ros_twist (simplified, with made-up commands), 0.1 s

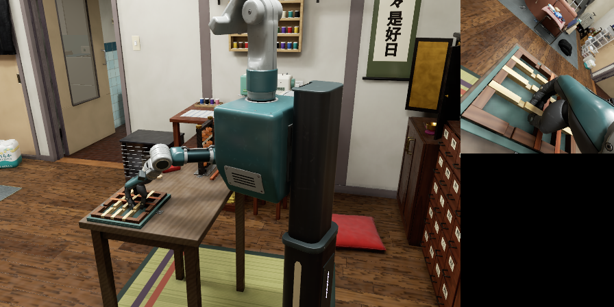R 582 -21 784, 1 -1 -100, 95 30 1, 13, tips 15 31 125, 24 59 125, 7 60 125, -11 42 56, -22 42 51. Base. Camera -408 782 1440, 54 -76 -35, -82 -57 -2

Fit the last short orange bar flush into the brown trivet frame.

twist: {linear: {x: 0.000, y: 0.000, z: 0.000}, angular: {x: 0.00, y: 0.00, z: 0.00}}
gripper: {position: 0.018}
thumb: {thumb_x: -0.001, thumb_y: 0.012, thumb_z: 0.000}
index: {index_x: 0.000, index_y: 0.024, index_z: 0.000}
middle: {middle_x: 0.000, middle_y: 0.000, middle_z: 0.000}
ring: {ring_x: 0.002, ring_y: -0.022, ring_z: 0.031}
little: {little_x: -0.006, little_y: 0.004, little_z: 0.027}
cmd_vel: {linear: {x: 0.000, y: 0.000}, angular: {z: 0.00}}
